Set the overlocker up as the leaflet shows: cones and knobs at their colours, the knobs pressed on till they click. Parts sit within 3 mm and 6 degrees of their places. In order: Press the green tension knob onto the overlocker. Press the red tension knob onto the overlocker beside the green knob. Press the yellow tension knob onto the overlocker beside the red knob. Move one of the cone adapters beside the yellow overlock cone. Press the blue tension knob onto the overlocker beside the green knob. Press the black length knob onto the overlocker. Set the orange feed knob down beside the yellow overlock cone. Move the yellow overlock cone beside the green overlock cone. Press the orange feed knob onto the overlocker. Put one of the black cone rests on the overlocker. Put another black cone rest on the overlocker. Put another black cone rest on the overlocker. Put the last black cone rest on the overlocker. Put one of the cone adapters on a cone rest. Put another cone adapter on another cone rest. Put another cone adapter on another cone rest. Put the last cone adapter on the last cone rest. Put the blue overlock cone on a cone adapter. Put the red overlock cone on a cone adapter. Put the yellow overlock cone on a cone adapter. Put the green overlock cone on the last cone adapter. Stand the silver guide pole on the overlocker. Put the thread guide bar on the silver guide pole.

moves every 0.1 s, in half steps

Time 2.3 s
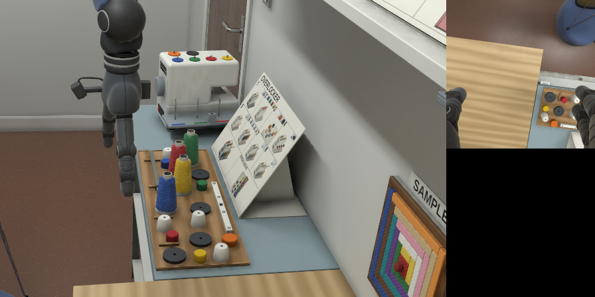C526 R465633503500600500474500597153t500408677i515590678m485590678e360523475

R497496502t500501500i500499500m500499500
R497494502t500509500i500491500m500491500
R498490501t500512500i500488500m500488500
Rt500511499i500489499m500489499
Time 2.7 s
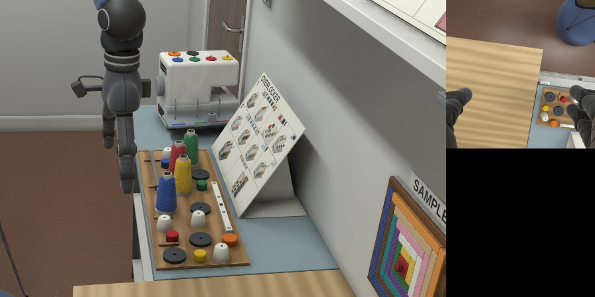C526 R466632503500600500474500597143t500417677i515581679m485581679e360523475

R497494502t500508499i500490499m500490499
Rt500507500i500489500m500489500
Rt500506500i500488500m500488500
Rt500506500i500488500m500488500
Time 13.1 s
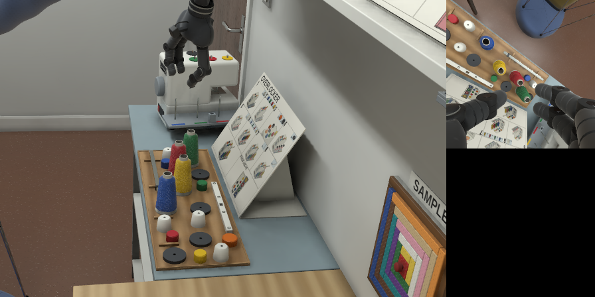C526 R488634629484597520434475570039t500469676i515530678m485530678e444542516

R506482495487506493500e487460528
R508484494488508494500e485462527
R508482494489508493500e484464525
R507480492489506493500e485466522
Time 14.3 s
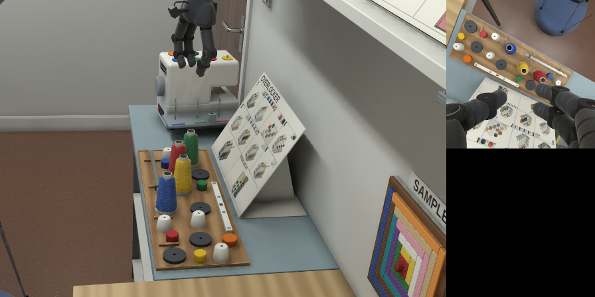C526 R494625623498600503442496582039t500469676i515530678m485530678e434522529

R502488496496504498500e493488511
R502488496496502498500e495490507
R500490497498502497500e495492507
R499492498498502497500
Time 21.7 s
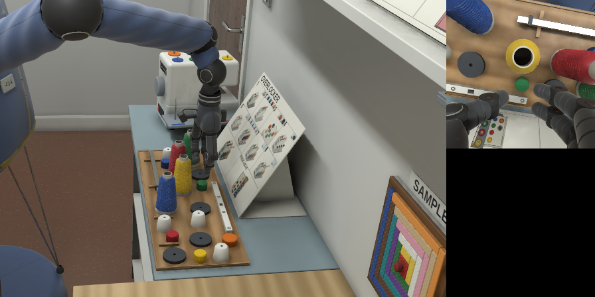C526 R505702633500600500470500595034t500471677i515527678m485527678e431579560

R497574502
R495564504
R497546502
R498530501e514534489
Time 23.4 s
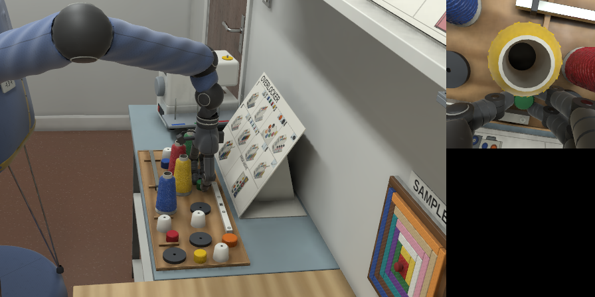C526 R504716633500600500470500595019t500480676i515523678m485521677e437590558

Rt500520492
Rt500518493i500483494m500486495
hold
R498494501t500517493i500484495m500488496
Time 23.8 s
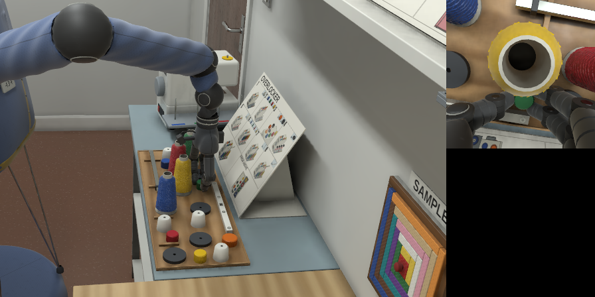C526 R504716633500600500470500595018t500481676i515522677m485520677e437590558

R500480503t500516493i500485495
R499460506t500516494m500488496
R497436515t500511496i500489496m500492497
R495418529t500510497i500490497m500493498e488460520
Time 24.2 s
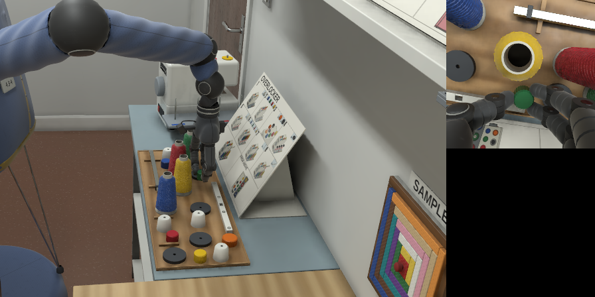C526 R504706635500600500470500595019t500480676i515522678m485521677e435587558

R494410548e494452538
R494412566t500511496i500489497m500492498
R492420577498498501500t500513495i500489496m500491497
R493428585i500488496m500490497
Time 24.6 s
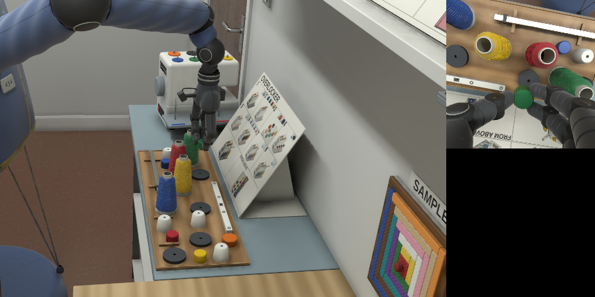C526 R503689649500600500469500595019t500480676i515522678m485520678e434576568

R492436590m500491497e514466563
R490440594t500512495i500489496e512466567
R488442598500498500500e513472569
R489448600e506460579
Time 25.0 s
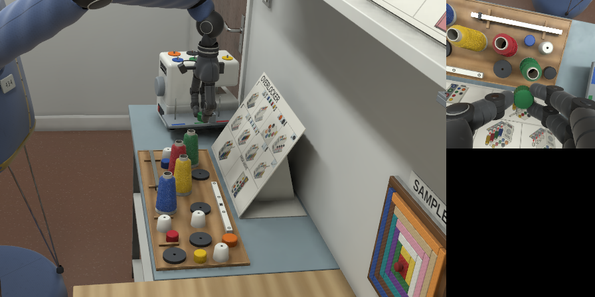C526 R502676670500600499469501595019t500480676i515522678m485520678e437569582

R492450600e497448586
R491448601e498458585
R489448600e505474578
R491450599503498500500e505482575
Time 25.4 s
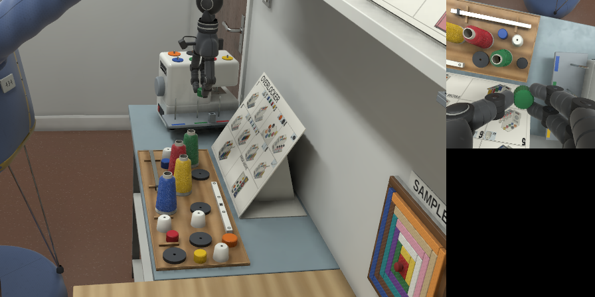C526 R500667688500600499469501595019t500480676i515522678m485520678e436559602

R491452599e505484578
R488452601500498500500e504486583
R486454602e503486584
R485458604e489474593
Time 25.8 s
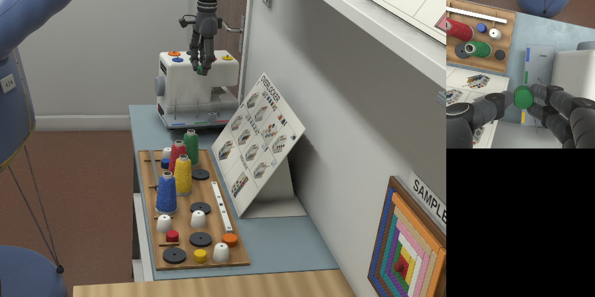C526 R498656713500600499467501594019t500480676i515522678m485520678e436555620

R482462603e477468597
R478466604e482480593
R475472604e493496585
R475480598e497502576
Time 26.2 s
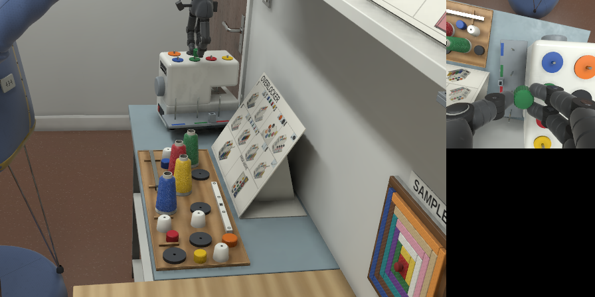C526 R494649735500600499467501594019t500480676i515522678m485520678e432549640

R477488581e498506562
R480494559e502508544
R486496531e503506520
R493498511e504504505
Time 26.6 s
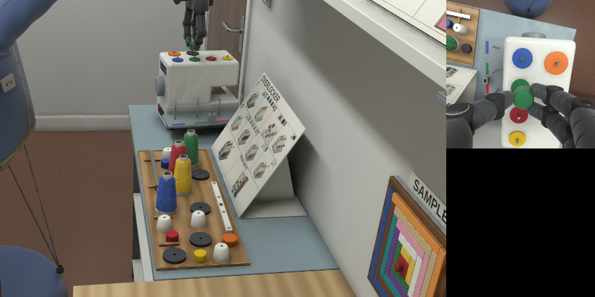C526 R491648745500600499467501595019t500480676i515522678m485520678e431550651

hold
hold
hold
R498498501500498500500t500515494i500486495m500489496
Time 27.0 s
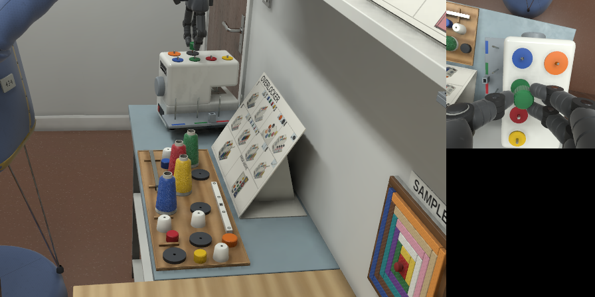C526 R491648745500600500467500594019t500480676i515522678m485520678e431550650

R498502501t500524489i500479492m500482493
R500506500t500527487i500476490m500479491
R500508500t500528486m500478491
R500508500i500476490
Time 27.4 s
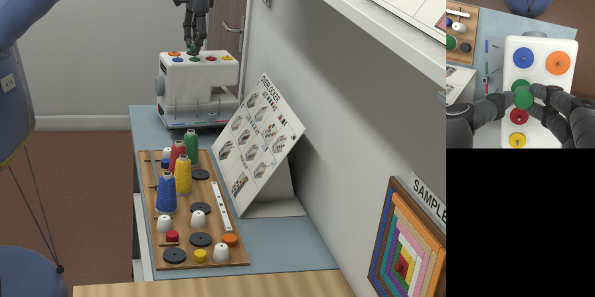C526 R492650745500600500467500594018t500481676i515522677m485520677e432550650

R500508500t500527487
R500508500
R500508500
R498508501
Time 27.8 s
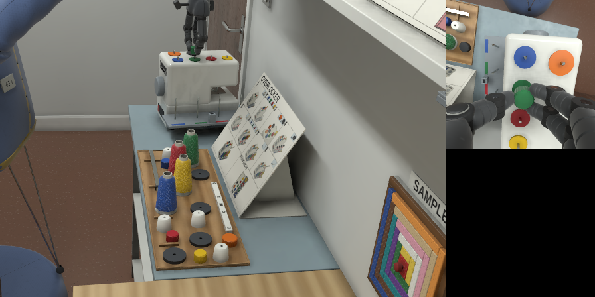C526 R492652744500600500467500594018t500481676i515522677m485520677e433551650

R498508501
R498508501
R497508502
R497508502
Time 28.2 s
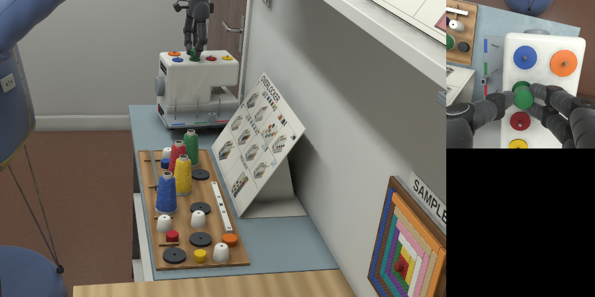C526 R492655744500600500467500594018t500481676i515522677m485520677e434553649

R498508501
R498508501
R498508501
R498508501
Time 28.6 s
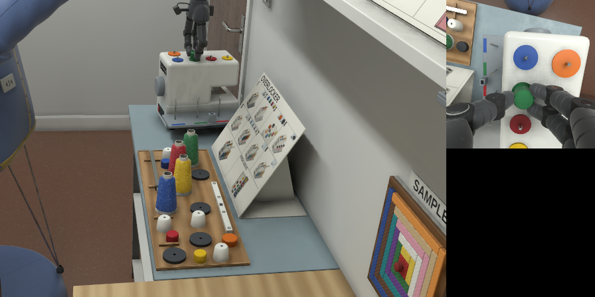C526 R492657744500600500467500594018t500481676i515521677m485520677e435554649

R497508502
R497512502
R497514502
R497518502
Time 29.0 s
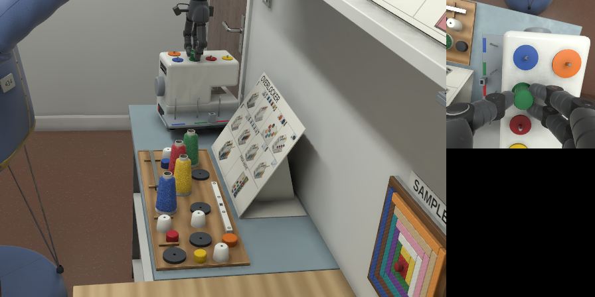C526 R492657744500600500467500594017t500481676i515521677m485519677e436554648

hold
R500498503500500500500t500528486i500478492
hold
hold
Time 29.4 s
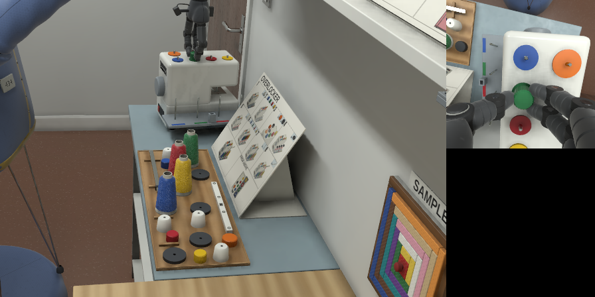C526 R492657744500600500466500594017t500481676i515521677m485519677e436554648

R497500502
hold
hold
R497498502
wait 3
Rt500526488i500479493m500481493
Rt500512495i500490497m500491497
R497500502t500499500i500501500m500501500
Rt500498500i500502500m500502500
Rt500498500i500503500m500503500
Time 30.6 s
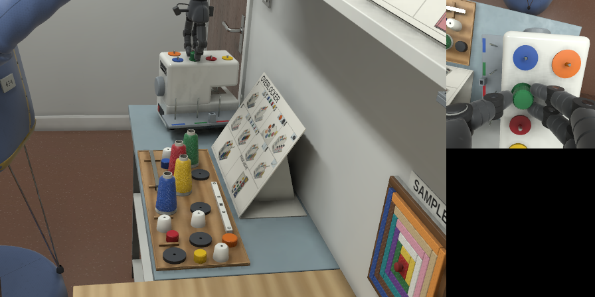C526 R492657744500600500467500594022t500478676i515523678m485522677e436554648

Rt500497500i500504500m500504500
hold
Ri500501500
Rt500497500m500502500
Rt500497500i500500501
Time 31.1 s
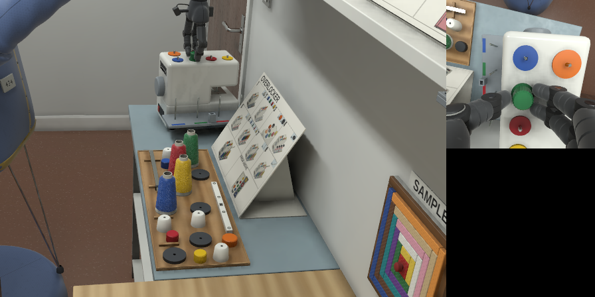C526 R492657744500600500467500594029t500475676i515526678m485525677e436554648

Rt500497500i500501500
R500486503i500501500m500501500
R498468501m500501501
R504454482
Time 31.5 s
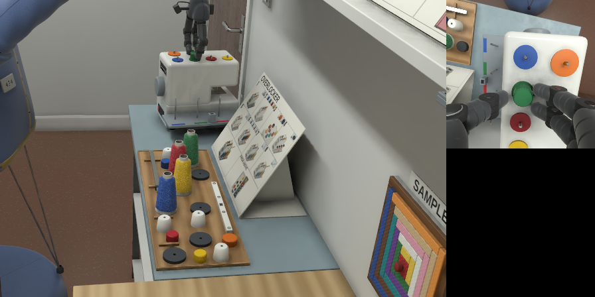C526 R492654744500600500467500594033t500472676i515527678m485526677e435553648

R514448456
R522462427500506500500
R523488406498512501500e496492434
R517508395498518501500e503502419
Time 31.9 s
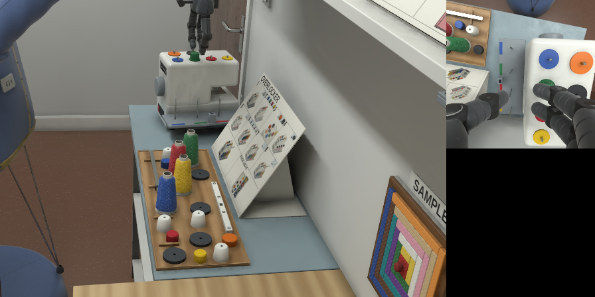C526 R496647730500600500471500596033t500472676i515527678m485527678e432549638

R508518394500522500500e507508408
R501522395499524498500
R494524395497524500500
R492528397498526501500
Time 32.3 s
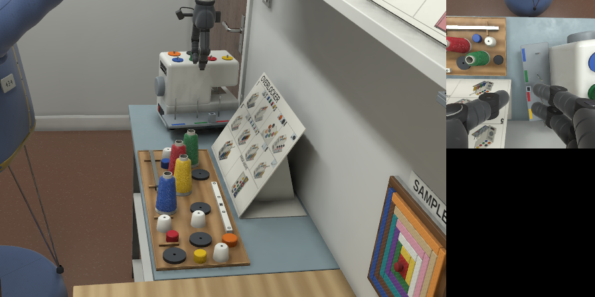C526 R497652706501600500487500599033t500472676i515527678m485527678e433551616

R492530397498528501500e498520407
R492528397497528500500e492518412
R489526399497528500500e475502423
R489528399498530501500e469498428
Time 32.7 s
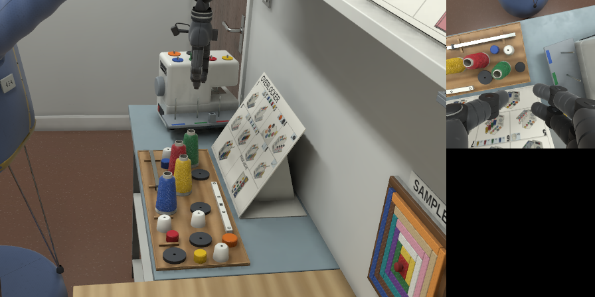C526 R495659684500600500508500600033t500472676i515527678m485527678e430554596

R491528398500530500500e474508421
R492530397499530498500e482524415
R491530395497530500500e483528417
R491530398498532501500e480530419
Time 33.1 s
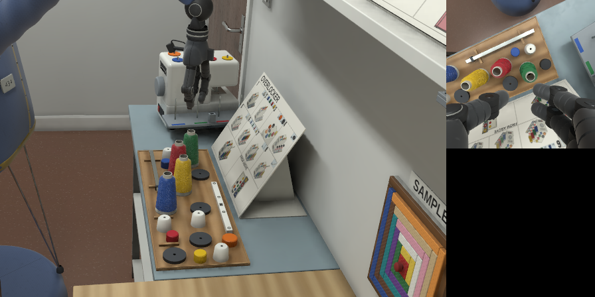C526 R494665664501600500528500596033t500472676i515527678m485527678e424558578

R491528398498532501500e477530422
R491528398497530500500e475532423
R491528398497530500500e472532423
R490528396498532501500e469534425
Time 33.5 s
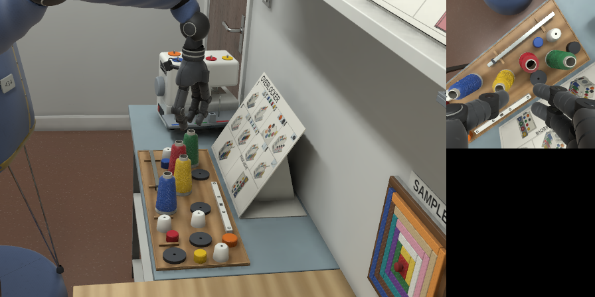C526 R492673638500600500552500585033t500472676i515527678m485527678e418564560

R490528396500532500500e468536426
R491528398499530498500e466536430
R491528398497530500500e466536435
R491530398497530500500e466540438
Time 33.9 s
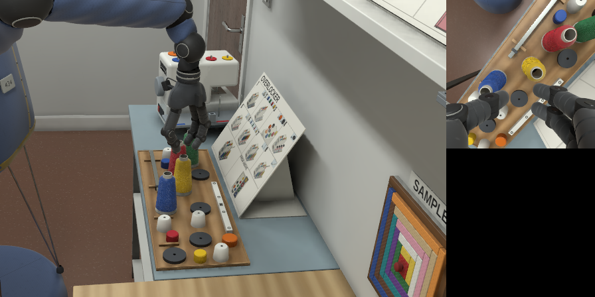C526 R490680615500600500571500571033t500472676i515527678m485527678e410571545

R491530398497528500500e465540439
R491532398497528500500e464542442
R491532398498528501500e464542444
R491536401497528500500e465544446
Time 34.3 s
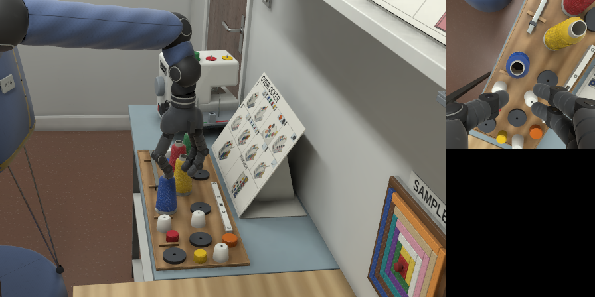C526 R488688593500600500584500554033t500472676i515527678m485527678e401580532

R492542402497526500500e468546449
R492550409499524498500e473556450
R493560419499522498500e477564452
R494558441497518500500
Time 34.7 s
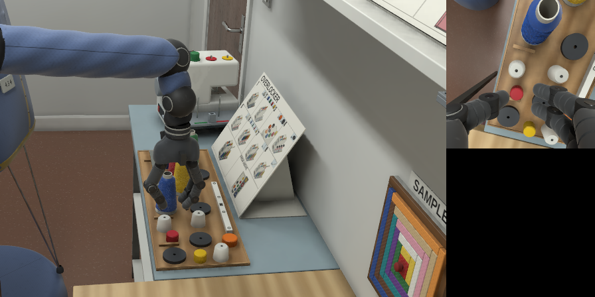C526 R487699573500600500593500538033t500472676i515527678m485527678e394591521

R497550467497514500500
R497532490497508500500
hold
hold
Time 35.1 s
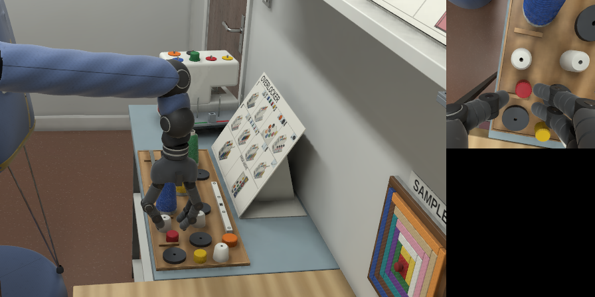C526 R487707568500600499595501532033t500472676i515527678m485527678e394596519

R498496501
hold
hold
R500510503502500499500
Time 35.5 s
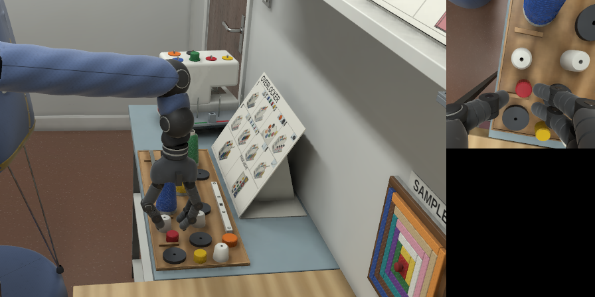C526 R487707568500600499595500532033t500472676i515527678m485527678e394596518

R500524503
R501532502
R501528502
R497522502
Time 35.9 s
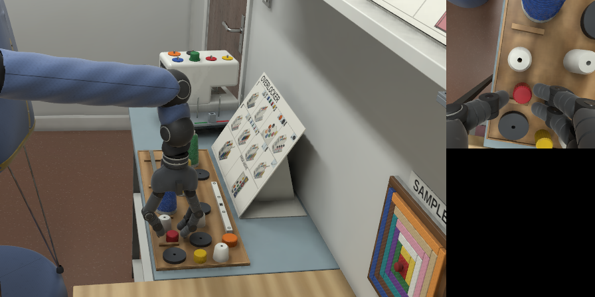C526 R487714568500600500595500532033t500472676i515527678m485527678e396600518

R497516502e504506499
hold
R500498503
hold
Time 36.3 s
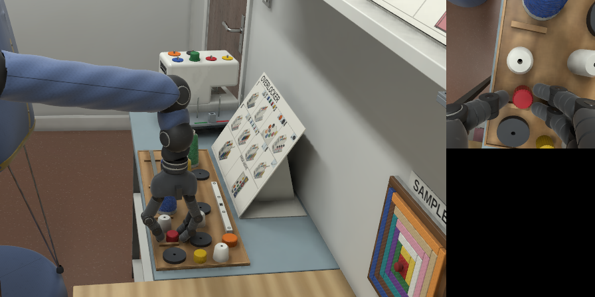C526 R487716568500600500595500532033t500472676i515527678m485527678e396600518

hold
Rt500504500i500496500m500495500
hold
Rt500504500i500496500m500495500
Rt500504500i500496500m500496500
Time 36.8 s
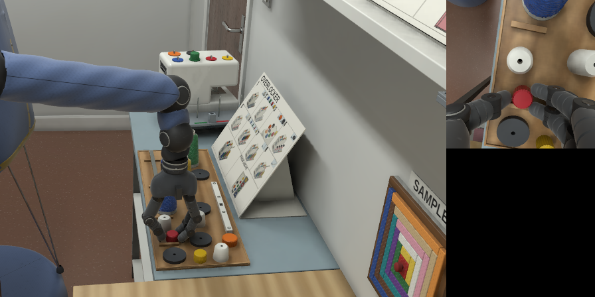C526 R487716568500600500595500532025t500476676i515524678m485523678e396600518

Rt500502500i500499500
Rt500512495i500491497m500490496
Rt500522490i500483493m500482492
Rt500523489i500481493m500481492
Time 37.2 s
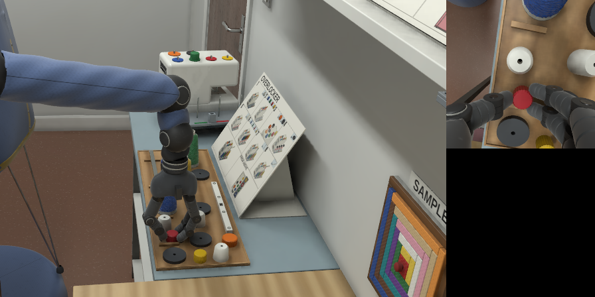C526 R487716568500600500595500532019t500479675i515521677m485520677e396600518

Rt500522491i500483494m500482493
Ri500483494
Rm500482493
hold
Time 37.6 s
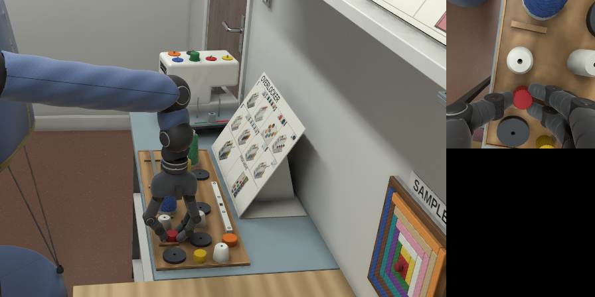C526 R487716568500600500595500532018t500480675i515520677m485519677e396600518

R498488501
R498470501t500520492m500483494
R497444502i500484494
R497420502t500519492e488472507
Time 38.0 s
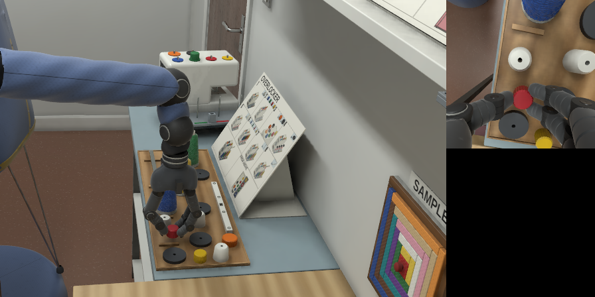C526 R487710568501600500595499532018t500480675i515520677m485519677e394598518

R500404510m500484494e491460515
R502394522498498501500e497454522
R503404546498494501500t500518492i500485495e512454531
R505424575498492501500t500518493e525454539
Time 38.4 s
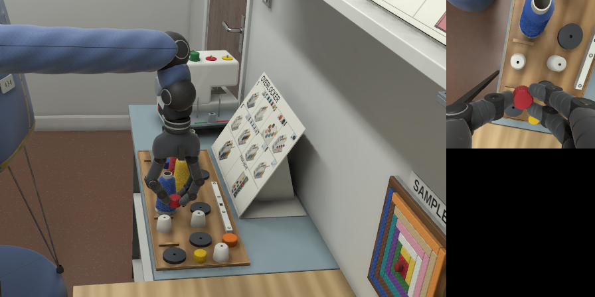C526 R488690573501600500594499534018t500480675i515520677m485519677e393588522

R507448596500492503500m500485495e539458546
R508462608501492502500e544464549
R510472609500492500500t500517493i500486495e547470550
R508474611500490500500e548472551
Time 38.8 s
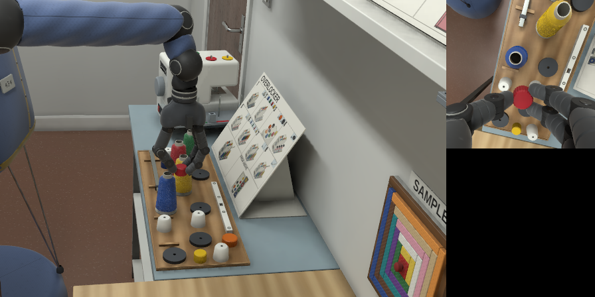C526 R490681594500600499592500539018t500479675i515520677m485519678e402579533

R507476612503490500500e548474554
R508476611503490500500e546476555
R508474611502490499500t500516494i500487496m500486495e546478558
R508474611503490500500e545478561
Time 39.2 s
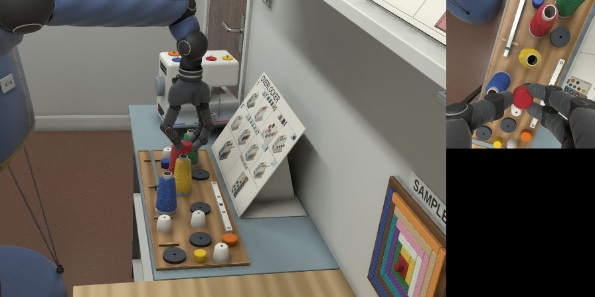C526 R492676618500600499589500546018t500479675i515521677m485519678e412572547

R508474611501490502500e543474568
R508474611502490499500t500515494m500487495e531456582
R508476611502490499500e527454583
R508474611502490499500e532470579
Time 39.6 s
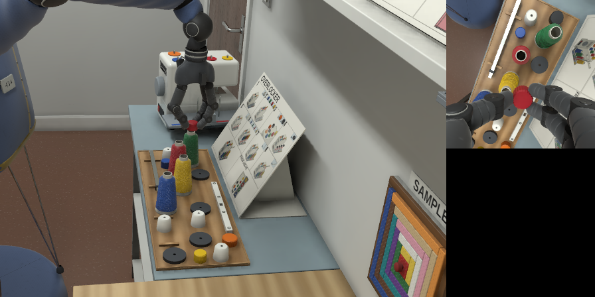C526 R494671641500600499585501552018t500479675i515520677m485519678e420562565

R508474611503490500500e537484573
R507476609503490500500e535488574
R508474608502490499500e535486577
R508476611502490499500e533490581
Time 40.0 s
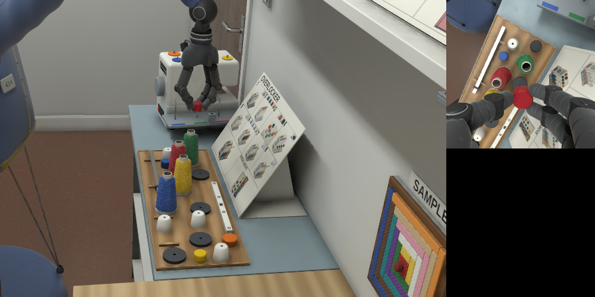C526 R497666664500600499581501559019t500479675i515520677m485519678e427558582

R508474611502490499500e530490583
R508476611500488500500t500514495i500488496m500488496e530492586
R507474612500490500500e526492589
R507476612502490499500e522494590
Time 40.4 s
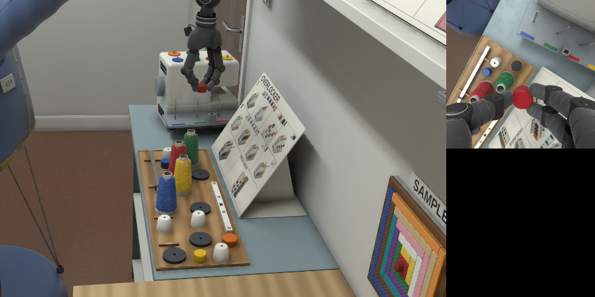C526 R499661688500600499576501565019t500479676i515520677m485519678e433555602

R507476609502490499500e518496590
R508476608502490499500e517498593
R508476611503490500500e514500596
R507476612502490499500e509502599
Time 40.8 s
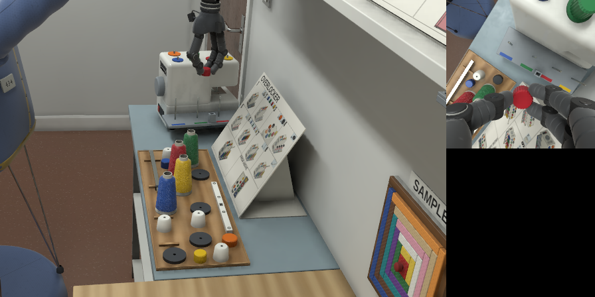C526 R501656712500600500571501570019t500479676i515520677m485519678e436553623

R507476612500492500500e506504605
R507476609500492500500e503504607
R508478608502492499500e499508605
R507480606502492499500e496512605
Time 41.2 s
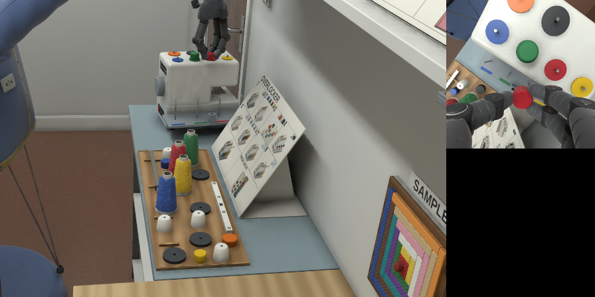C526 R504652735499600499566501575019t500479676i515520677m485519678e435553647

R506488589502494499500e496516589
R503502562
R499508531502498499500
R500504510
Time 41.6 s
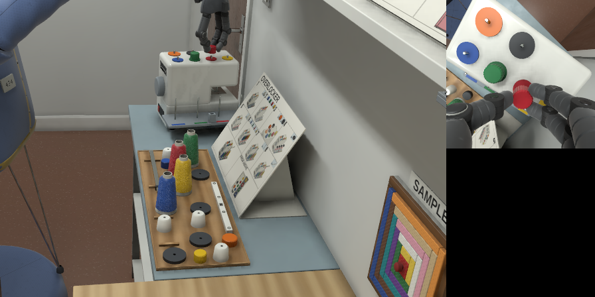C526 R505651749499600499564501577019t500479676i515520677m485519678e435556661

hold
hold
hold
hold
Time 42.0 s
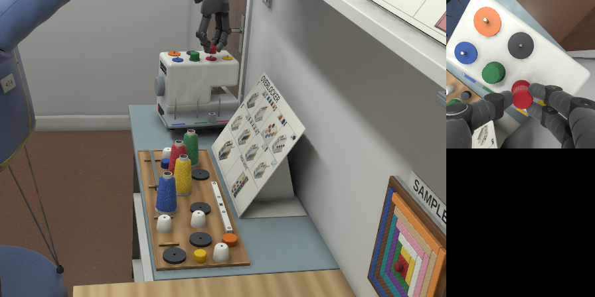C526 R505652749500600500564500577019t500479676i515520677m485519678e435556661

hold
R497498500
hold
R497498500
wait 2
Rt500517493i500486495m500486495
